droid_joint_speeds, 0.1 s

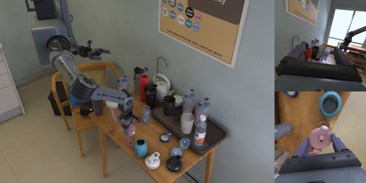R joints 87 75 -124 105 -46 -5 -32, 377 -424 155, 9 13 -99, -53 -83 -16, 71. L joints 5 72 -82 131 49 24 -148, 312 147 352, 70 -69 18, -71 -71 0, 94. Torso joints 539. Base. Camera 194 -1639 1410, 15 77 -62, 98 -21 -2

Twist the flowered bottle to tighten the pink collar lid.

[-0.01, -0.35, 0.00, -0.06, -0.37, -0.21, 0.34, 0.35, 0.00, 0.00, 0.00, 0.00, 0.00, 0.00, 0.00, 0.00, 0.000, 0.000, 0.000, 0.00]
